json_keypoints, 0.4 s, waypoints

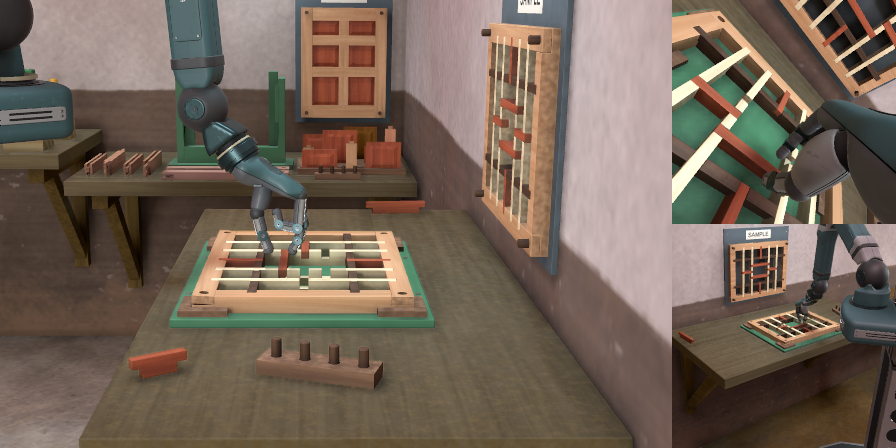R 320 -363 62, -7 -8 -99, 67 -74 1, 10, tips 15 29 124, 15 65 125, 6 43 69. Base. Camera -570 -1422 413, 67 71 -22, 73 -69 1
{"arm": {"points": [328.9, -353.7, 181.3, 310.2, -352.0, 61.8, 330.5, -374.4, 62.1], "thumb": [15.0, 28.9, 124.2], "index": [15.0, 65.1, 125.2], "middle": [6.5, 43.1, 68.7]}, "base": [0.0, 0.0, 0.000]}

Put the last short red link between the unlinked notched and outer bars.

{"arm": {"points": [182.4, -438.3, 205.8, 172.3, -426.8, 85.8, 181.5, -455.9, 86.1], "thumb": [14.7, 28.9, 124.5], "index": [14.7, 65.2, 125.1], "middle": [6.5, 42.9, 72.2]}}
